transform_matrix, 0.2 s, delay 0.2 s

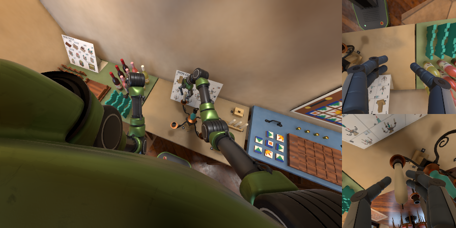R 599 118 1079, -18 0 -98, -33 -94 6, 31, tips 0 -25 145, 12 23 146, -12 23 146. L 404 403 1146, -1 -4 -100, 20 98 -4, 48, tips 0 33 146, 12 -32 147, -12 -32 146. Base. Camera 90 25 1828, 39 16 -91, 38 -92 0
right matrix: 0.929 -0.326 -0.178 0.599 -0.331 -0.944 0.001 0.118 -0.168 0.058 -0.984 1.079; gripper: 0.031; thumb: 0.000 -0.025 0.145; index: 0.012 0.023 0.146; middle: -0.012 0.023 0.146
left matrix: -0.979 0.203 -0.014 0.404 0.204 0.978 -0.036 0.403 0.007 -0.038 -0.999 1.146; gripper: 0.048; thumb: 0.000 0.033 0.146; index: 0.012 -0.032 0.147; middle: -0.012 -0.032 0.146
base: 0.000 0.000 0.000

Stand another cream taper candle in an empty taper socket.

right matrix: 0.929 -0.326 -0.178 0.599 -0.331 -0.944 0.001 0.118 -0.168 0.058 -0.984 1.090; gripper: 0.035; thumb: 0.000 -0.027 0.146; index: 0.012 0.026 0.146; middle: -0.012 0.026 0.146
left matrix: -0.979 0.203 -0.013 0.404 0.204 0.978 -0.035 0.403 0.006 -0.037 -0.999 1.146; gripper: 0.049; thumb: 0.000 0.033 0.145; middle: -0.012 -0.033 0.146
